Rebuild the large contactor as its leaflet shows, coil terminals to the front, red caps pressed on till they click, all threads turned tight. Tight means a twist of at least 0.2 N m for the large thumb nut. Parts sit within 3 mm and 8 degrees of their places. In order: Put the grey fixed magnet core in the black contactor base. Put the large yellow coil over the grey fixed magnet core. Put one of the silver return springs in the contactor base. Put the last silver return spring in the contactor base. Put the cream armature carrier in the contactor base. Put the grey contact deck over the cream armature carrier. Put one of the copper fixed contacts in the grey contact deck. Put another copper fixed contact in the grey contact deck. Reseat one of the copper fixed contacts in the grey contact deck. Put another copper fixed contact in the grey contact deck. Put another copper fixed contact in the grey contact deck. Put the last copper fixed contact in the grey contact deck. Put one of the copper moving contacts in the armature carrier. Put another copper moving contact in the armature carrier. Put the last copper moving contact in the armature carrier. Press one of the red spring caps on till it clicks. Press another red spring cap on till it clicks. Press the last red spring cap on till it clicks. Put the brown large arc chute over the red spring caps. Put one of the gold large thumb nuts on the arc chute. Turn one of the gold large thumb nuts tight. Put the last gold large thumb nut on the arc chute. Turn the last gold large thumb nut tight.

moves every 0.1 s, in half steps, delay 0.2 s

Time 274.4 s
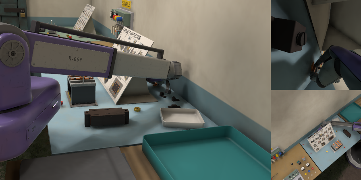C519 R536618606528556578406500534000t515537621i516563622m506534583r492530575l483531566e534580540

Rm500499496r500499496l500499496
Rm500499496r500499496l500499496
Rm500499496r500499496
R500490497m500499496r500499496l501500498
R500474497m500499496r500500496
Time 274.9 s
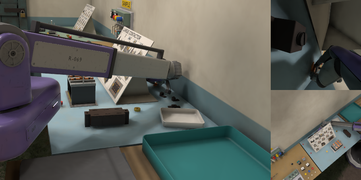C519 R536618606528556578406500534000t515537621i516563622m507533577r492529570l483530560e534580540

R503466488
R508464474m500500497r500500497l500501499
R513472455500498500500
R519482437
R526486419500502500500m500501498r500501498
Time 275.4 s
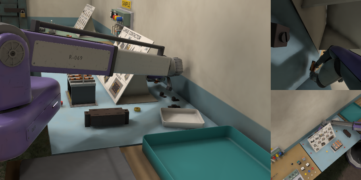C519 R538612602528556578406500534000t515537621i516563622m507532572r492528566l484531557e535574536

R527480405500506500500
R528474397500512500500
R527468395500516500500
R526468396500520500500
R527468398500520500500
